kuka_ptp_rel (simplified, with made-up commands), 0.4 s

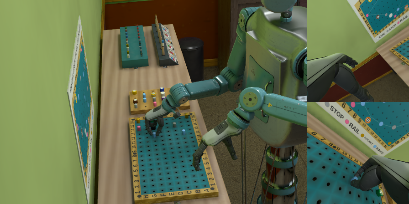R joints 7 16 -16 101 -12 -71 46, 463 -265 44, 5 -2 -100, 91 -42 6, 2, tips 15 34 125, 16 59 126, 6 44 64. L joints 88 84 -80 129 65 -69 50, 416 344 328, 0 0 -100, -100 0 0, 96, tips 15 12 123, 21 -106 124, 4 -106 125. Torso joints 440. Base. Camera 815 1382 1189, -18 -84 -51, -97 25 -6

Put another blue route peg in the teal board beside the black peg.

R: PTP_REL {A1 0.25, A2 0.88, A3 -0.95, A4 -0.21, A5 0.37, A6 0.03, A7 1.13}
R: GRIP(3.2)
R: SET_thumb({thumb_x -0.8, thumb_y -9.2, thumb_z 2.1})
R: SET_index({index_x -1.0, index_y 8.9, index_z 2.3})
R: SET_middle({middle_x 0.1, middle_y -0.5, middle_z 0.1})
L: PTP_REL {A1 0.04, A2 -0.02, A3 0.03, A4 0.00, A5 0.03, A6 -0.06, A7 0.00}
